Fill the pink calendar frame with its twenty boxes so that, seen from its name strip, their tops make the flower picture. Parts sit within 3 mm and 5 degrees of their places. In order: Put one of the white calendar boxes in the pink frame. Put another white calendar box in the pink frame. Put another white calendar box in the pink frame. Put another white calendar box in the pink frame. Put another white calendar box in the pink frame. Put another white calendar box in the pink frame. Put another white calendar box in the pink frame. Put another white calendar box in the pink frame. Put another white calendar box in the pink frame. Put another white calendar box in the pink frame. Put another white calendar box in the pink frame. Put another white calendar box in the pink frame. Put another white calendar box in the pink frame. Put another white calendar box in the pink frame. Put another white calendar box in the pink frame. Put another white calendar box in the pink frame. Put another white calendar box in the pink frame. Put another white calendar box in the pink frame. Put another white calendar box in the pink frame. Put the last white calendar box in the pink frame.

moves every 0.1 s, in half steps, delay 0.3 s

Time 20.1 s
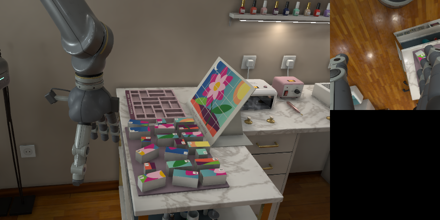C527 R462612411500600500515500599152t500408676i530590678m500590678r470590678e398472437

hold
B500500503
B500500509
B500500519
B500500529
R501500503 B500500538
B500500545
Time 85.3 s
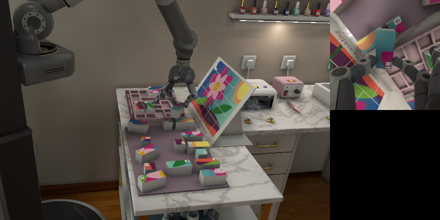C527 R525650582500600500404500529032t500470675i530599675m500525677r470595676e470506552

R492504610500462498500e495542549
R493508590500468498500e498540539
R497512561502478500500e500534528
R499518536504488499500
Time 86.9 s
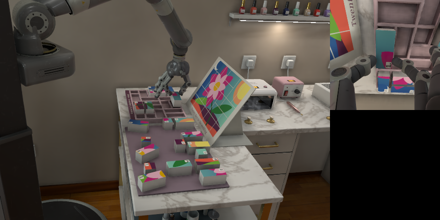C527 R523658622498600509402500482032t500470675i530599675m500525677r470595676e473522564

R499514496498500498500
R500516502490500498500
R499518508483500496500
R497518509488500498500
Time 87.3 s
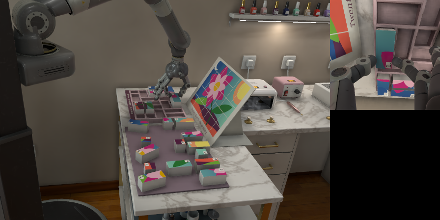C527 R523661622501600507402502481032t500470675i530599675m500525677r470595676e472524566

R499512504t500508498m500491498
Rt500503499m500497499
Rt500499500m500501500
R500502500t500497500m500502500
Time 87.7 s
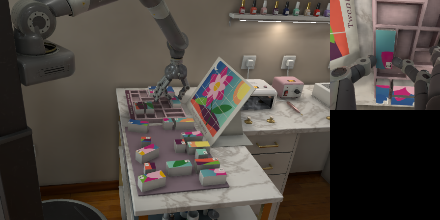C527 R522665623502600498402502481032t500470675i530599675m500525678r470595676e470528573

Rt500496500m500503500
hold
hold
Rt500499500i500511494m500503500r500512494
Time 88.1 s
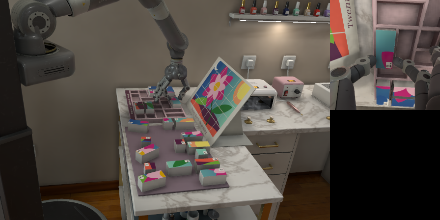C527 R523665623502600499402502481036t500468675i530599675m500527678r470595676e470528573

Ri500515491r500520489
Ri500518488r500520488
Ri500512491r500516489
Ri500507495r500511491
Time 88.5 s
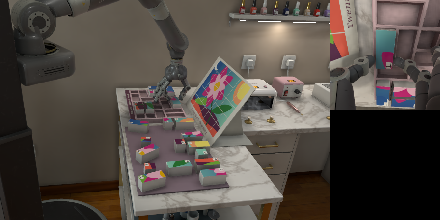C527 R523665623502600499402502481041t500466676i530608670m500531678r470605671e470528573

Ri500505496r500508493
R500496500i500506495r500505496
R500480500498500502500
R500464498499500504500t500495500m500505500r500501499
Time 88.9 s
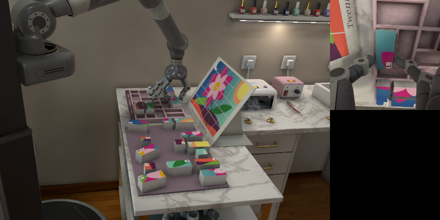C527 R523665623502600499402502481042t500466676i530619662m500532678r470621660e470528573

R494454489t500487500i500502498m500513500
R486454476500504502500t500479500m500521500
R473468456500508500500t500480500i500502498m500520500r500504496
R460484433500510500500i500503497r500505496
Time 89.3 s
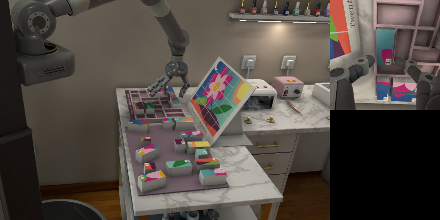C527 R522658622501600498402500481050t500462676i530623659m500536678r470622659e469523571

R446494411500512502500t500492500
R440496398500514502500
R435498393500516502500r500501499
R433500393500516502500e480446465
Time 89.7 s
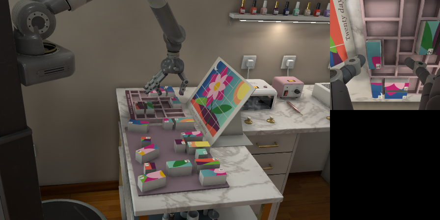C527 R514654608501600499401501489088t500444676i530622659m500555678r470624658e467510564

R435500393500516502500e481452467
R435498394498514500500e484458460
R435500393498514500500e487464457
R435500394500516502500e490468459
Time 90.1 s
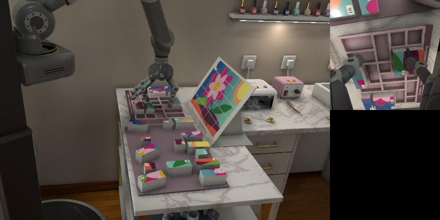C527 R499653584500600500400500501090t500442676i530622659m500555678r470625657e462497555

R443504407500514502500
R454510424500510502500
R470516448500508502500
R483520470
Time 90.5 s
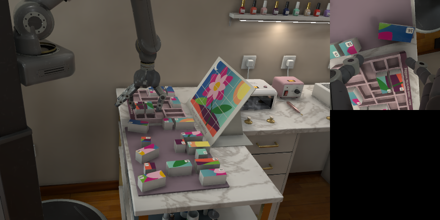C527 R485654562501600500401501512090t500442676i530622659m500555678r470625657e460490546

R492514487498502500500
R497506496
hold
hold
